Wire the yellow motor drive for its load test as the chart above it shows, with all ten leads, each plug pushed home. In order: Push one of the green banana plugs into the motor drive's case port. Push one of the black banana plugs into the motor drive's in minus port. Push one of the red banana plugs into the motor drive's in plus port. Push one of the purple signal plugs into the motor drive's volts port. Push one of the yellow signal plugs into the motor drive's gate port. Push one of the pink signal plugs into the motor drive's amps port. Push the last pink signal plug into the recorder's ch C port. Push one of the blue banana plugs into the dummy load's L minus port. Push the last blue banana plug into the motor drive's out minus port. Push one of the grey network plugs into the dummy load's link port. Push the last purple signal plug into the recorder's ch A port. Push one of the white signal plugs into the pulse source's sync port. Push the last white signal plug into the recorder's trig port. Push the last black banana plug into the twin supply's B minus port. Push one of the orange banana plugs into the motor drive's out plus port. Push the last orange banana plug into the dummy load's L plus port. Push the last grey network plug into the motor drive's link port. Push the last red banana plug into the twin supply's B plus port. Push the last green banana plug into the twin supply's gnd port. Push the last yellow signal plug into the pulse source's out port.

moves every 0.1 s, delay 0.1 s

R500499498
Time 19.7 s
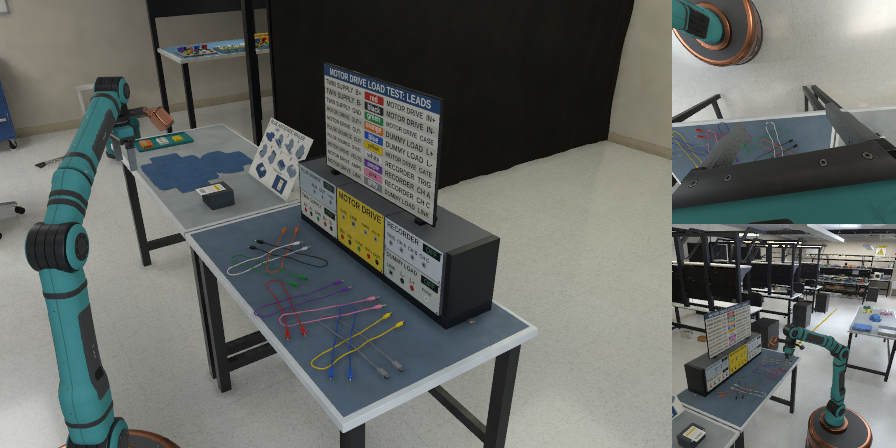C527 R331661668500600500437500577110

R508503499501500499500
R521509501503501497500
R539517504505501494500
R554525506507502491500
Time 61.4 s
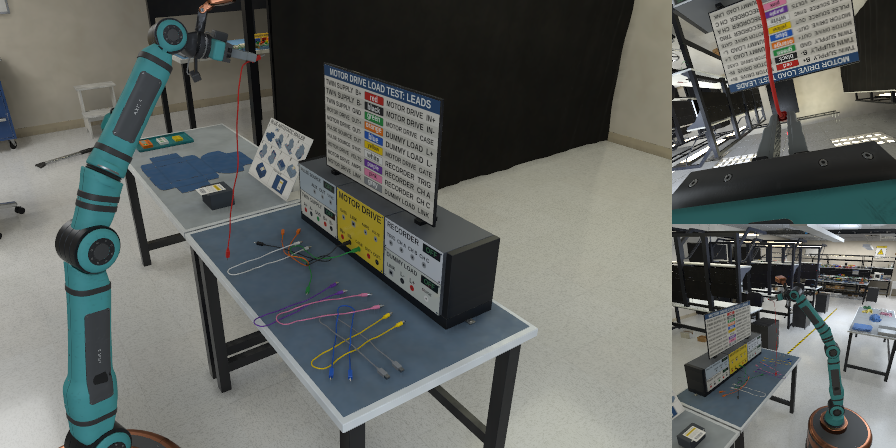C527 R443575642583531546452500588011

hold
hold
hold
hold
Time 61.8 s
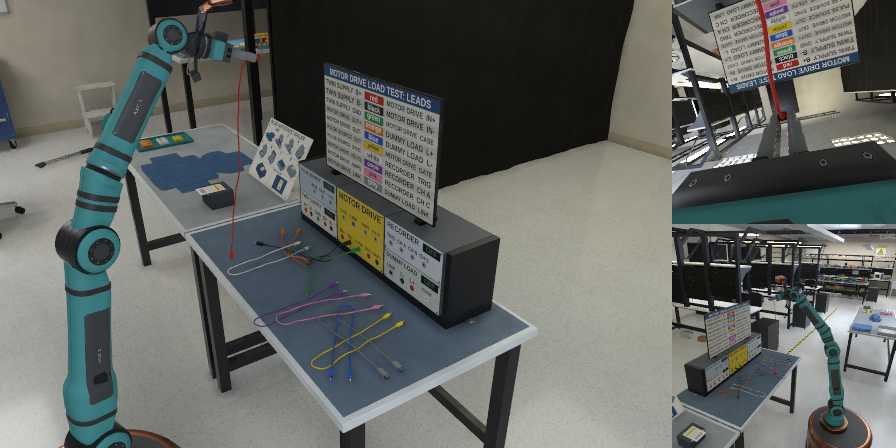C527 R443575642583531546452500588011

hold
hold
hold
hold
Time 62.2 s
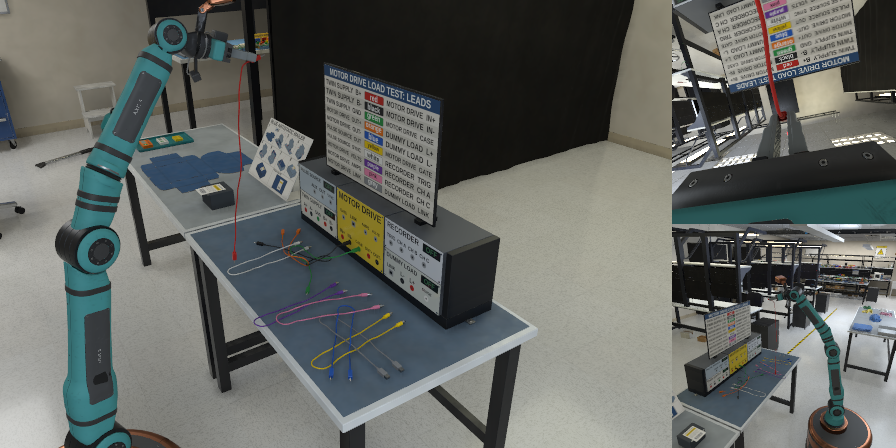C527 R443575642583531546452500588011

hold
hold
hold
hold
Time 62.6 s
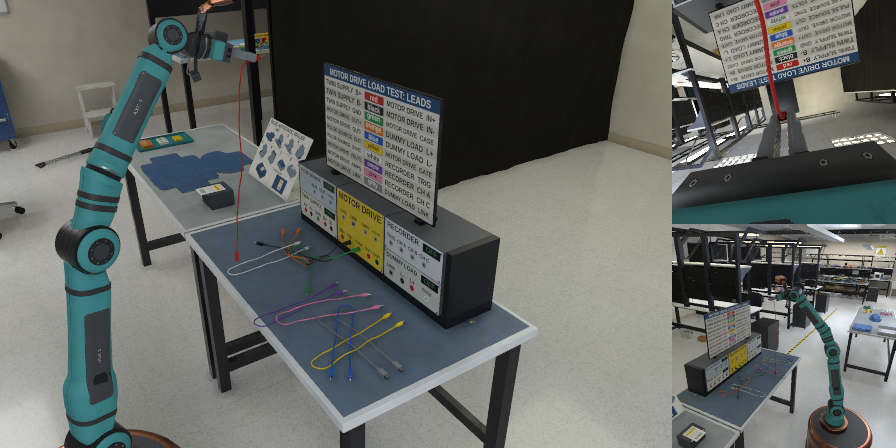C527 R443575642583531546452500588011

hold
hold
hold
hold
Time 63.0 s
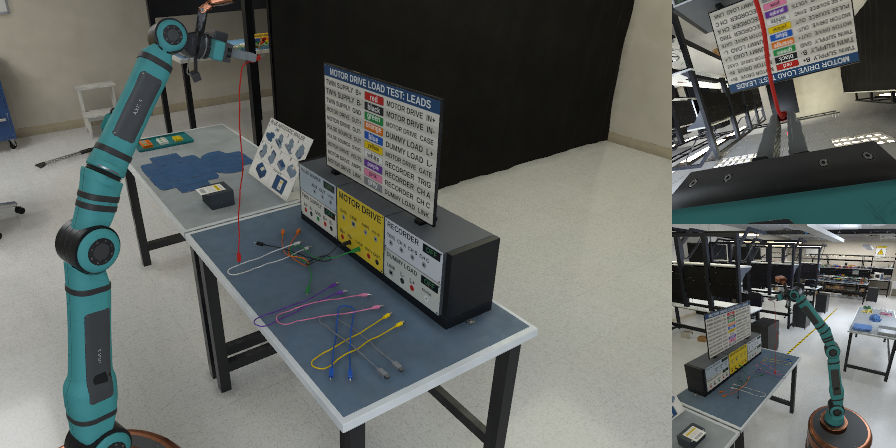C527 R443575642583531546452500588011

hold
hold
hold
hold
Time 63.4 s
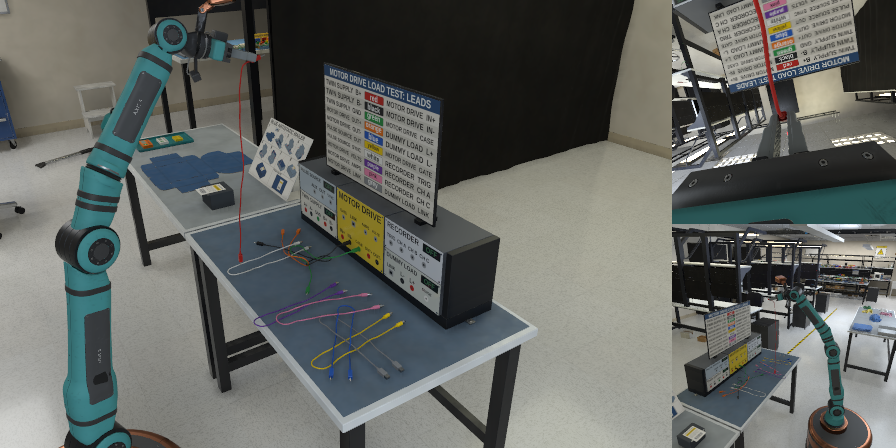C527 R443575642583531546452500588011

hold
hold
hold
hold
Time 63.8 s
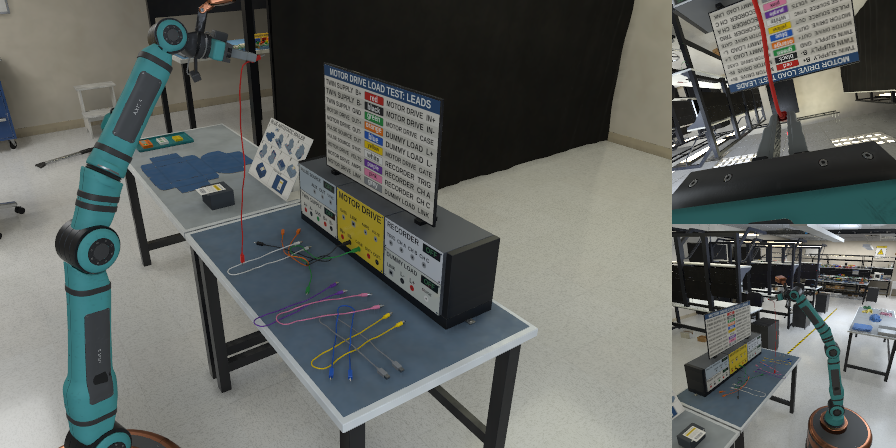C527 R443575642583531546452500588011

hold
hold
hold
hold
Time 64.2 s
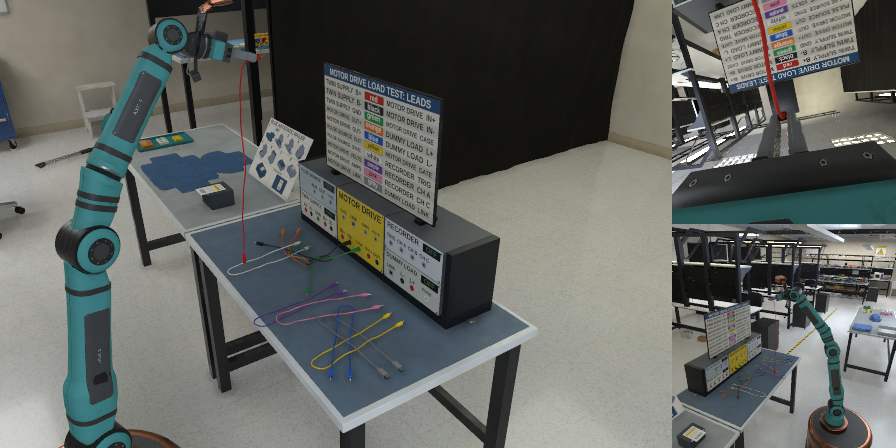C527 R443575642583531546452500588011

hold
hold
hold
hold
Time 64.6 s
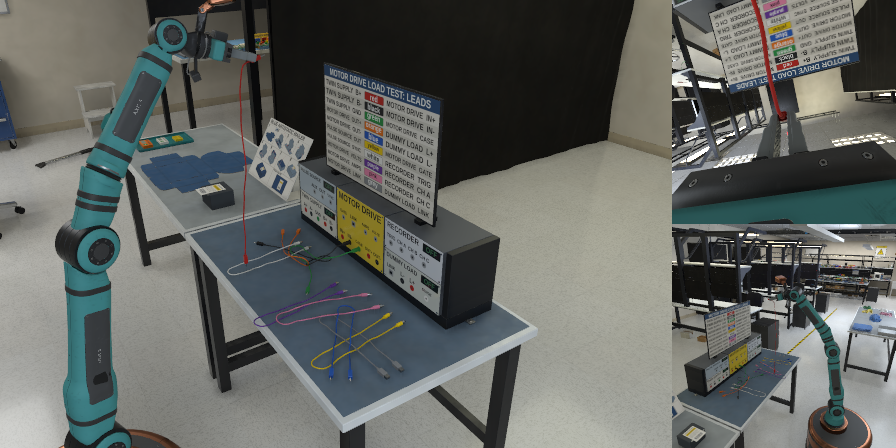C527 R443575642583531546452500588011

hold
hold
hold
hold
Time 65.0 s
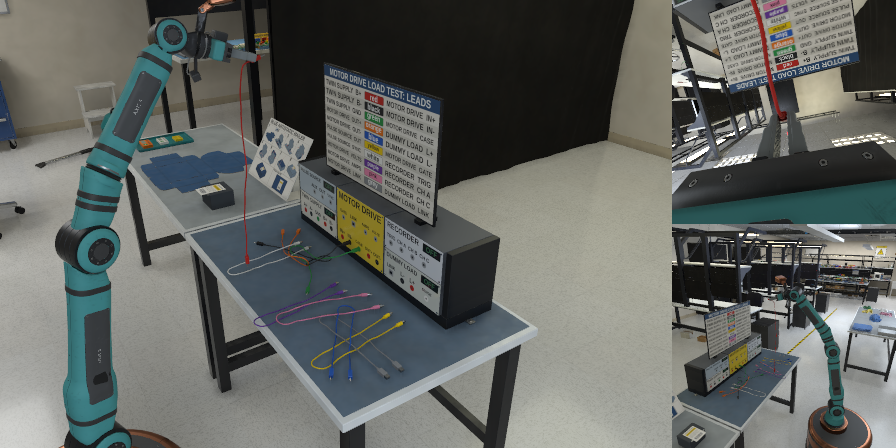C527 R443575642583531546452500588011

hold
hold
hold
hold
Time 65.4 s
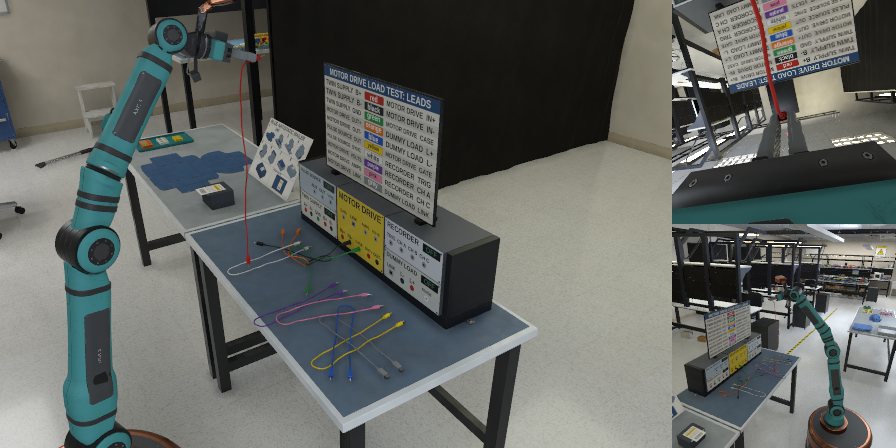C527 R443575642583531546452500588011

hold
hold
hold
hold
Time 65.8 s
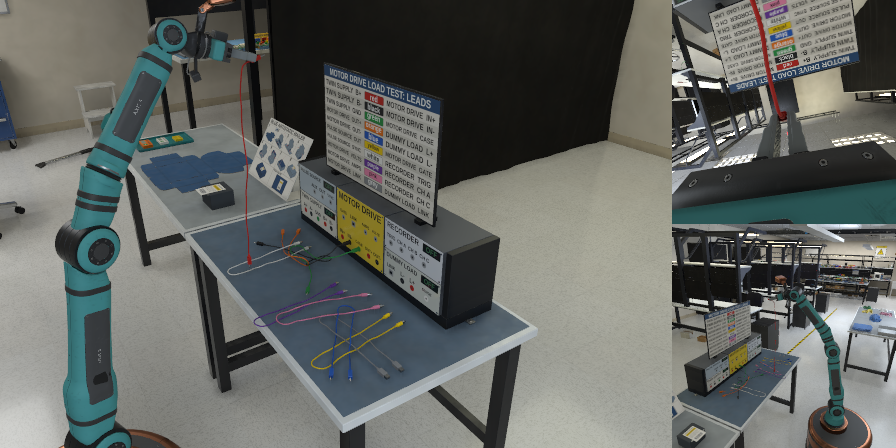C527 R443575642583531546452500588011

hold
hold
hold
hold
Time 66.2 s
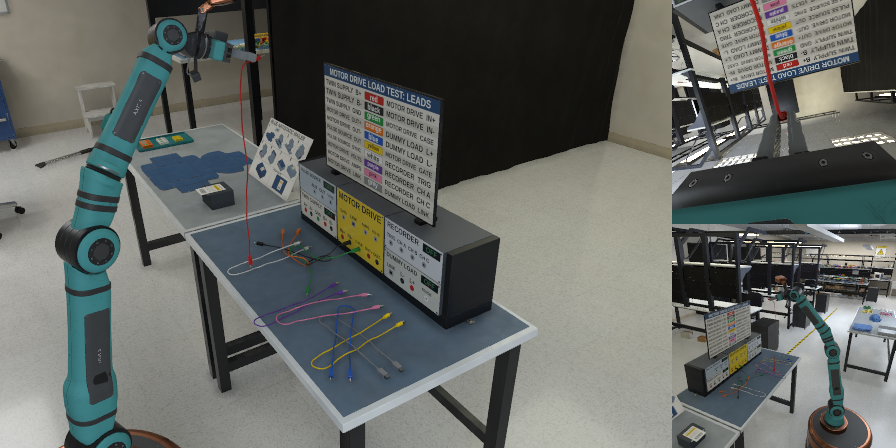C527 R443575642583531546452500588011

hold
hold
R504511494499500501500
R510526490499499503500
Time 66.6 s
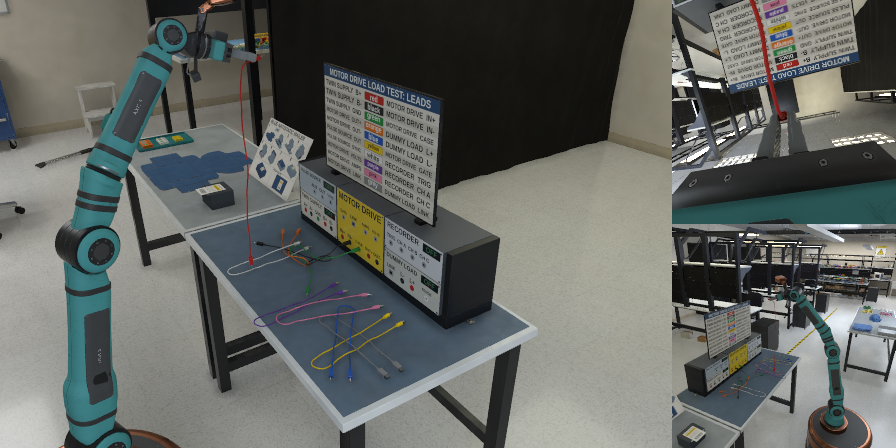C527 R443575642583531546452500588011

R516544484498499504500
R518558481498498505500
R517569485497498506500
R512575492496498506500
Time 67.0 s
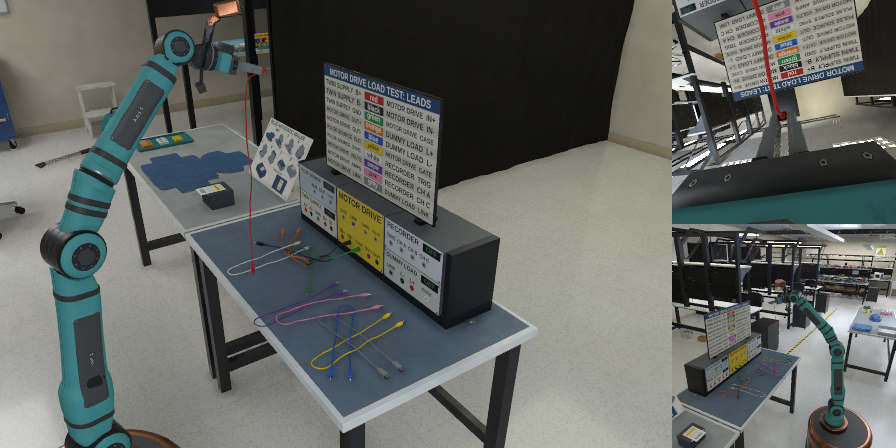C527 R447586639582534546451500587011

R502576505496499506500
R493575516497499506500
R483571527497499505500
R477566534498499504500
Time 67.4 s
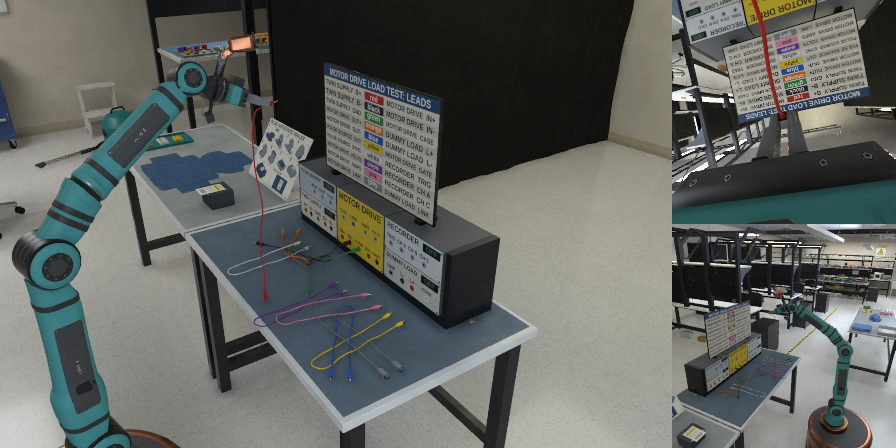C527 R450606638580539546450500587011

R473563539498499504500
R471561541498499504500
R471560542498498504500
R470560542
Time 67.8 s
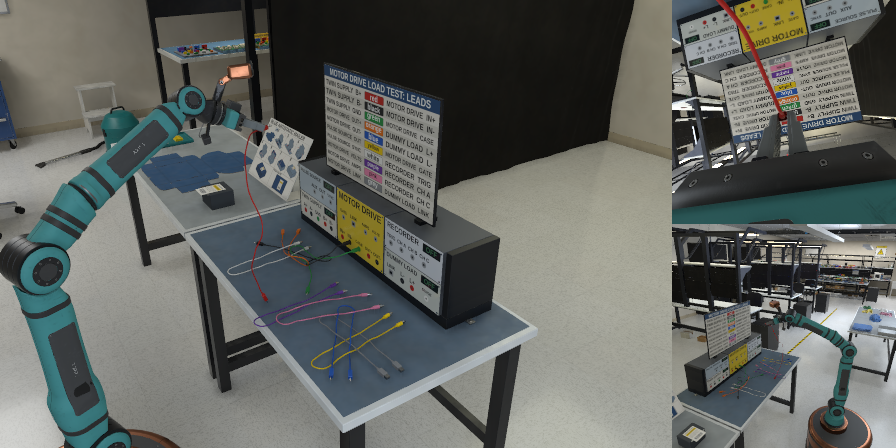C527 R443626648578544546449500586011

R472560542499499503500
R475562541499499503500
R483565539498499503500
R492567537
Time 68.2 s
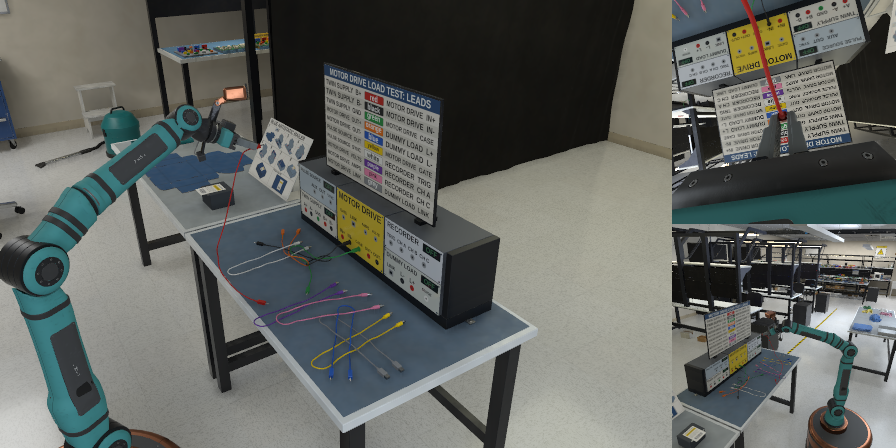C527 R434647663576547546449500586011

R503569532499499502500
R513570528
R523570523
R529568519
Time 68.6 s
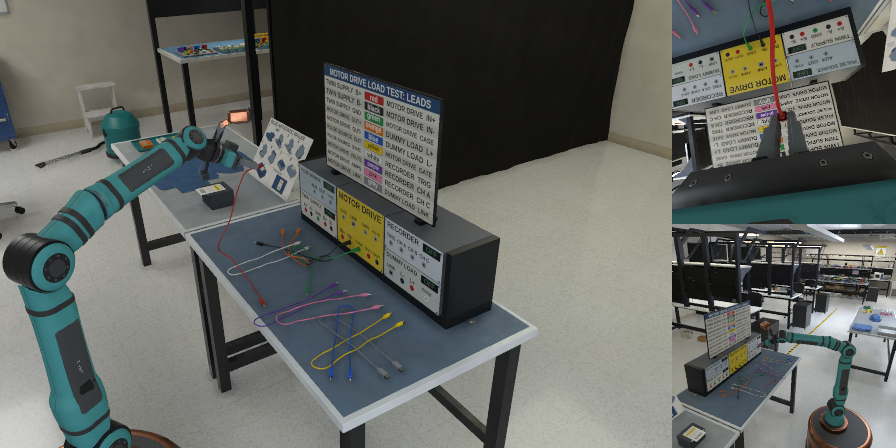C527 R433668674574549545448500585011

R534567517
R535567516
R536566516
R536567516
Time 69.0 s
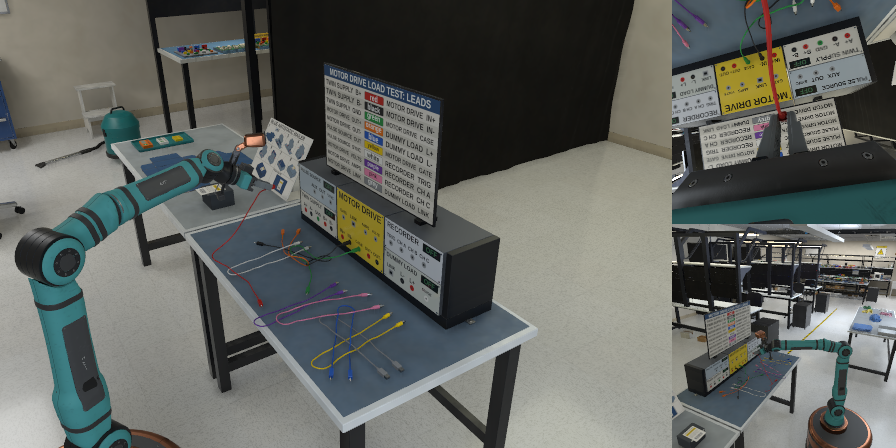C527 R443689680574550546448500585011

R538565516
R541563518
R547556520
R552550524
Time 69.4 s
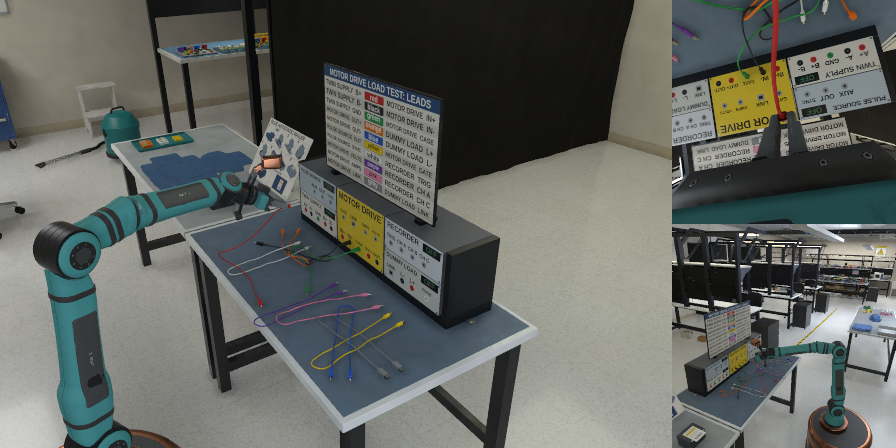C527 R454710686574550545448500585011

R556546526
R556546526
R550552522500500500500
R542558518
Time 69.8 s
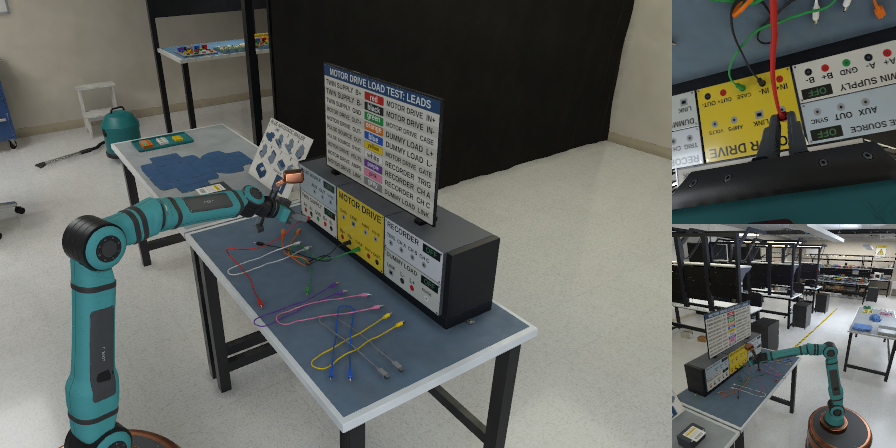C527 R470725694574550545448500585011

R534559515
R529555514
R528544515
R528531516
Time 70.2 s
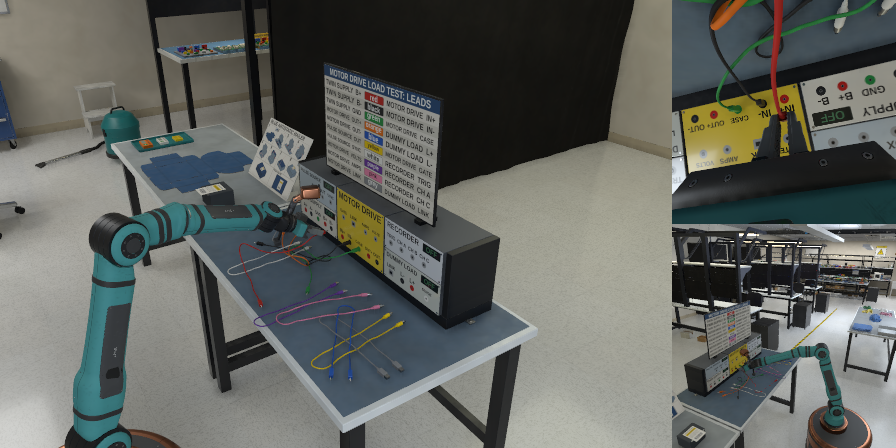C527 R482743700574550545448500585011

R526519515
R523510513
R519503510
R516500508
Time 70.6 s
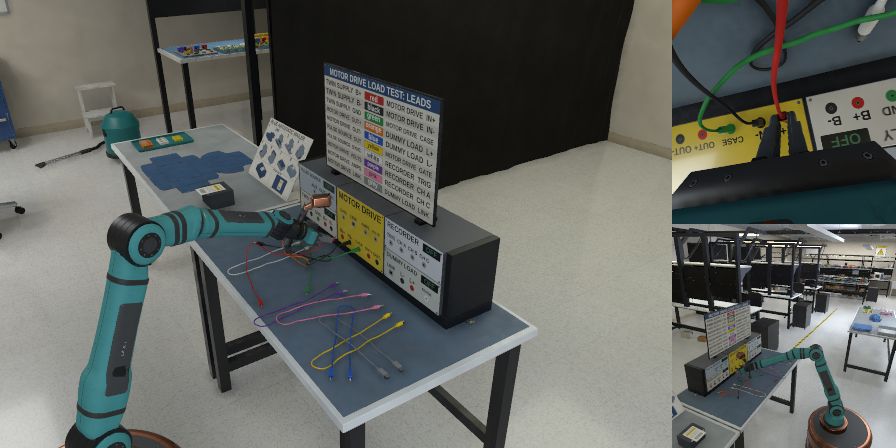C527 R490751704574550545448500585011

R514499507
R512498506
R508499504
hold
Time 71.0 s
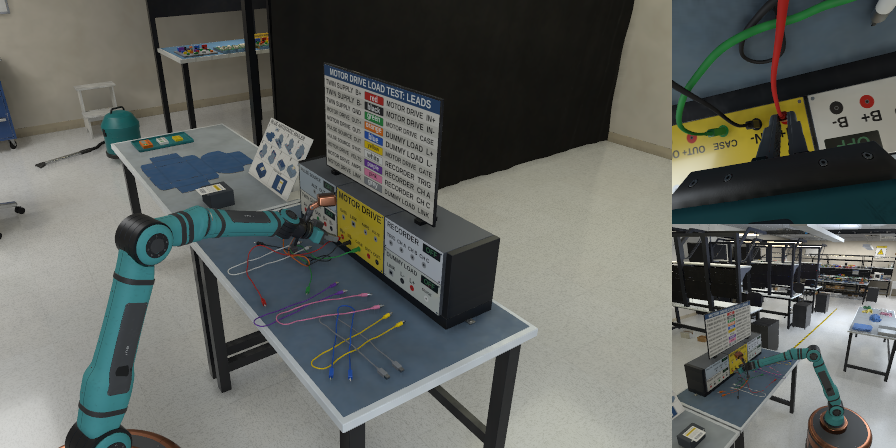C527 R495751707574550545448500585011

hold
hold
R505499502
R507499504
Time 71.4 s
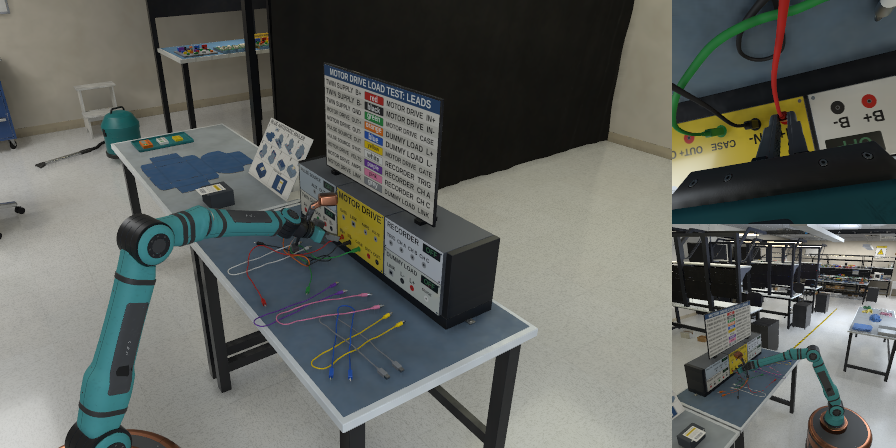C527 R496751708574550545448500585011

R510499506
R512500507
R511500506
hold
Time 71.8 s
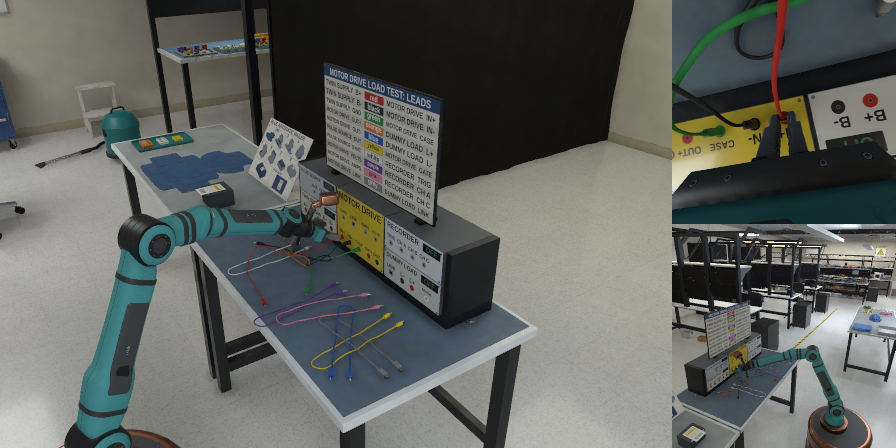C527 R497751709573551545448500585011

hold
hold
hold
R503499501
R499498499501500499510
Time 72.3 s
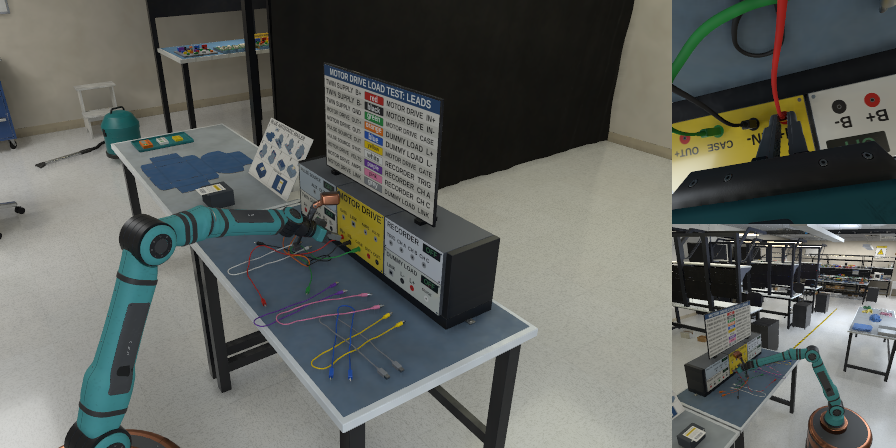C527 R497751709573551545448500585011

hold
hold
hold
hold
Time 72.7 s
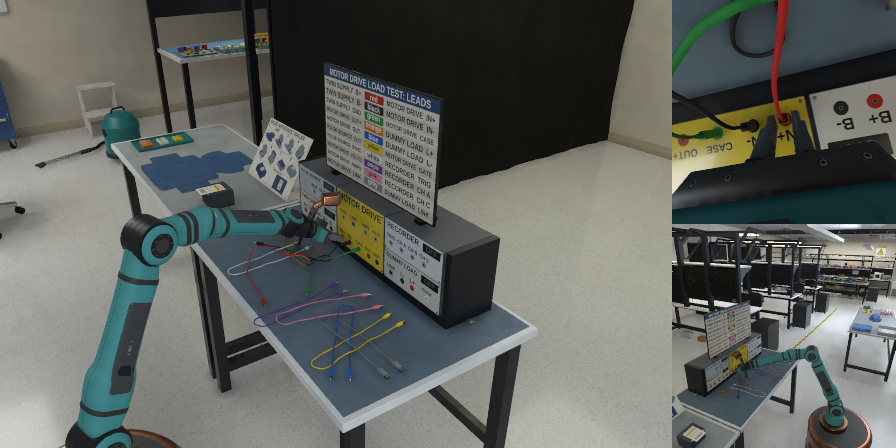C527 R498752709574551545448500585021

hold
hold
R499498498500500500479
hold
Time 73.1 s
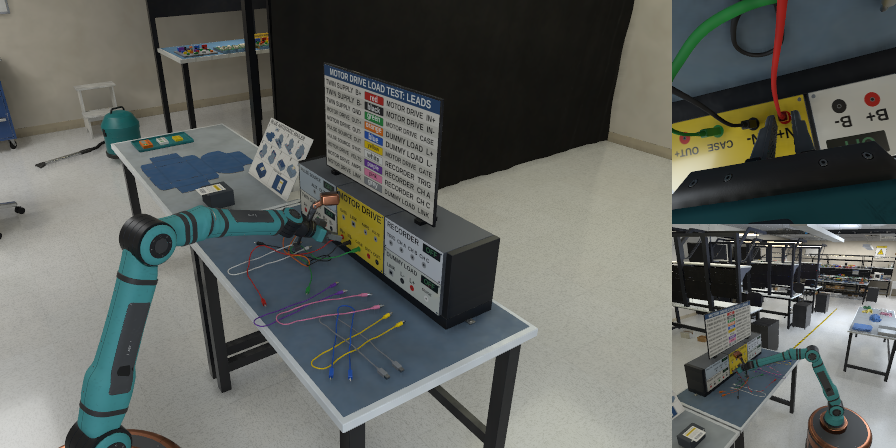C527 R497751709574550545448500585021

hold
hold
R500498499
R501499500
R503499501
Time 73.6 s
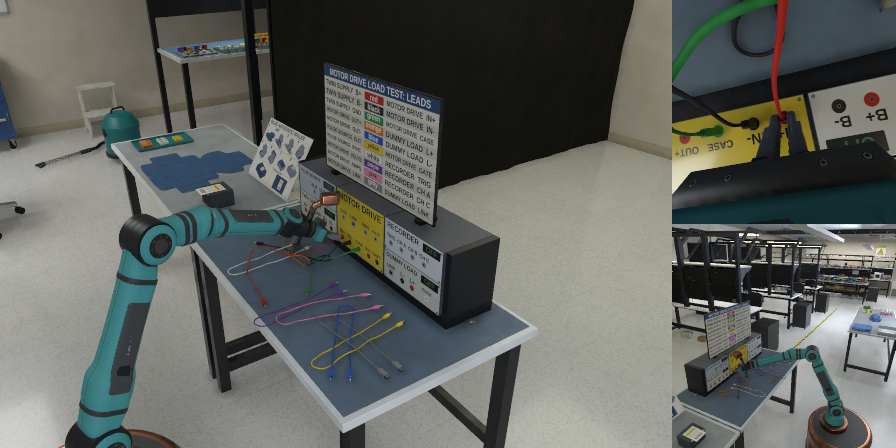C527 R497751709574550545448500585011

R506499502
R507500504
R508500504
hold
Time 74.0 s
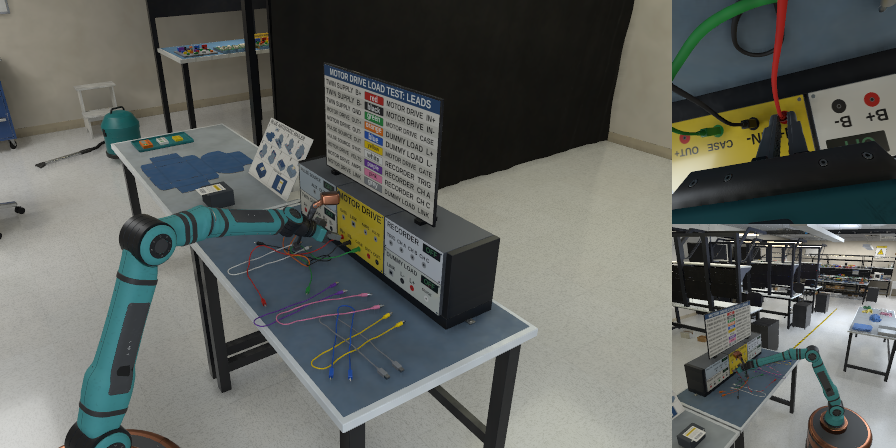C527 R497751709573551545448500585011

hold
hold
R504499502
R501498500501499498515
R500498500
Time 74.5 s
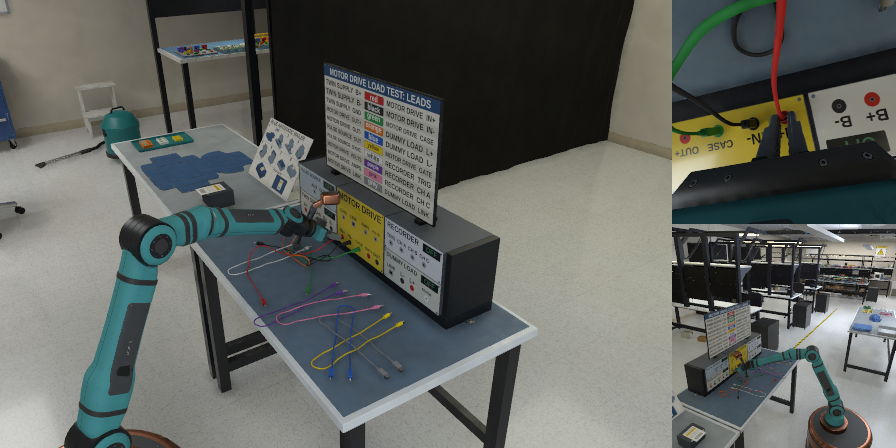C527 R497751709573551545448500585011

hold
hold
R496494497
R491489494
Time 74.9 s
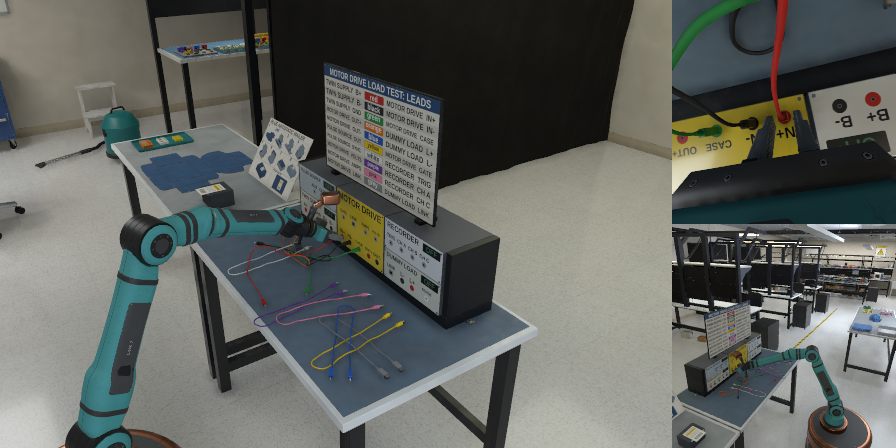C527 R498751709574550546447500585026

R484480487
R477471473499501502500
R475468459498501504500
R483475444496502508500
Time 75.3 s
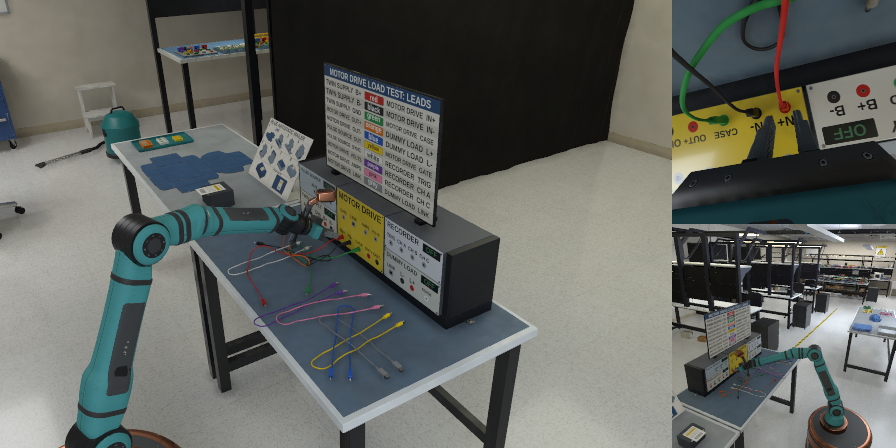C527 R493746705574550545448500585026

R493487434494502511500
R502498428493502513500
R507504425492502514500
R509505424492502514500
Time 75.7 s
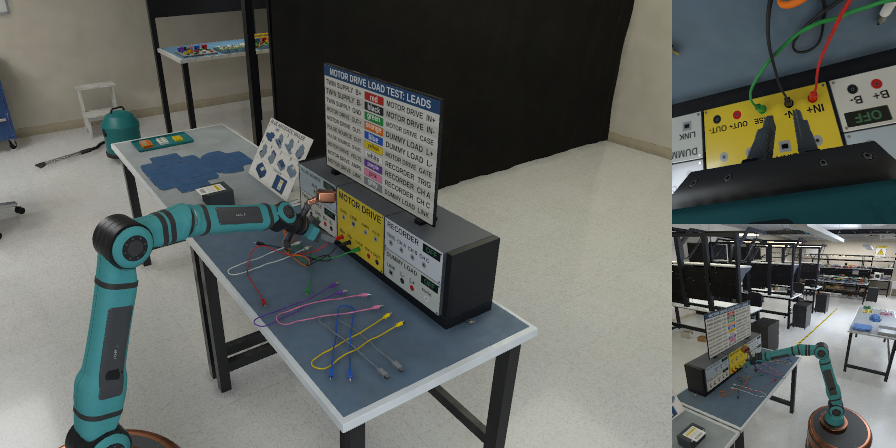C527 R491742686569560541449500586026

R509505424492503514500
R509506424493503514500
R509507425493503514500
R509509429493502513500
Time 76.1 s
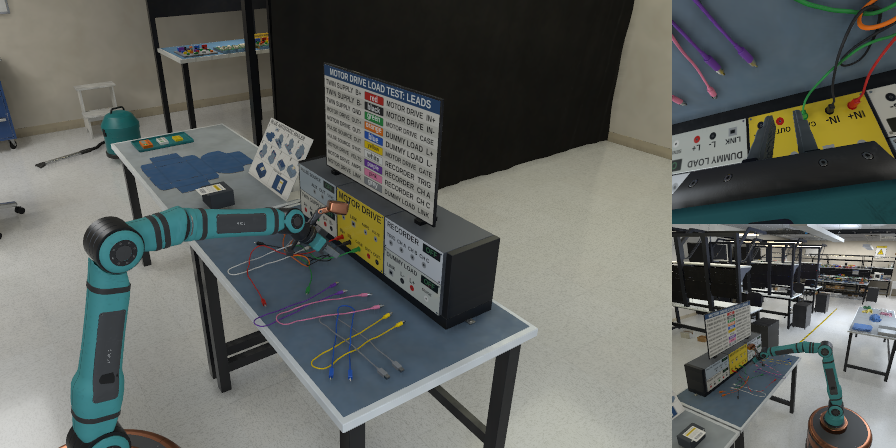C527 R494744663560573533452500588026

R508512436494502512500
R505518454495502508500
R503521471497501505500
R501517486
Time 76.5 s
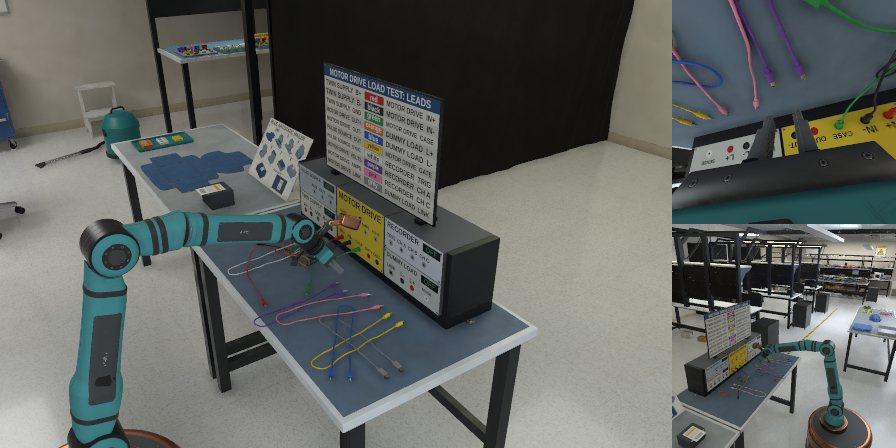C527 R497748645552581528454499589026

R500510494
hold
hold
hold
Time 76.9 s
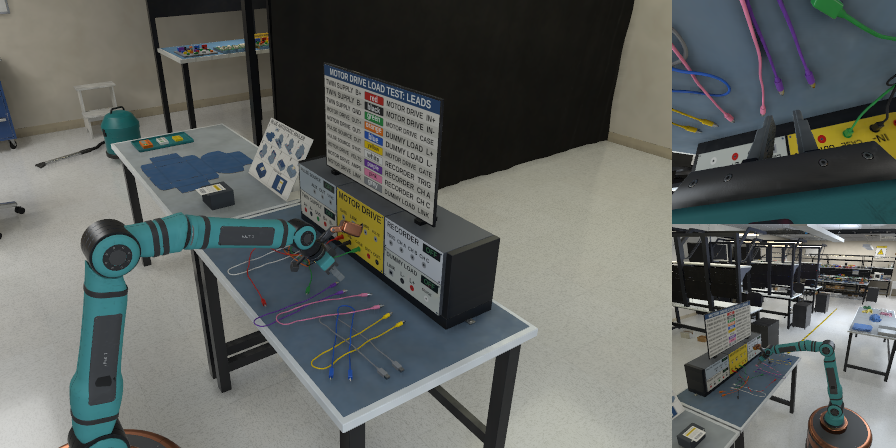C527 R498752642551582527454500589026

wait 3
R499498501
hold
hold
R499499500
hold
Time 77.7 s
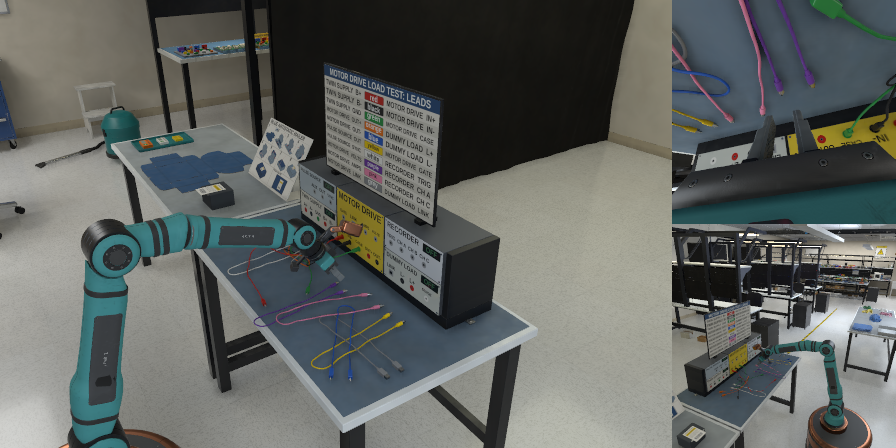C527 R497752643551582527454500589026

hold
R500507500502500497500
R501517501503500493500
R503528501505499489500
R503535501506499487500
R502535501506499489500
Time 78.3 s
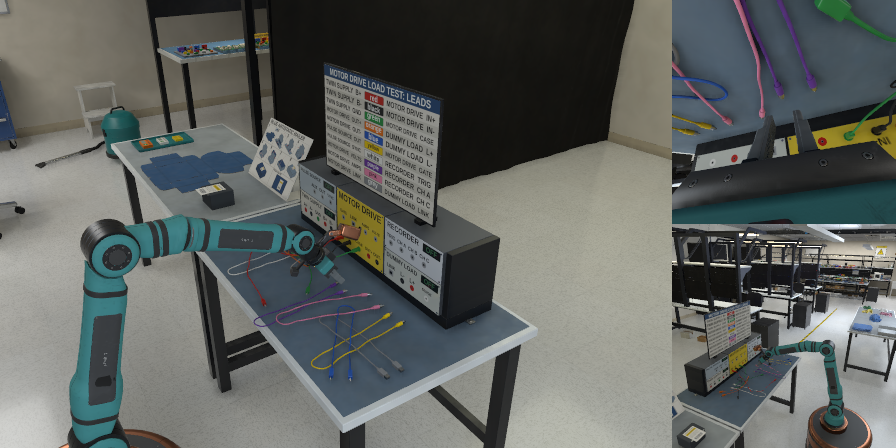C527 R498756643555578529454500589026

R500531500
R499521500
R499511500
R499504500500500499500
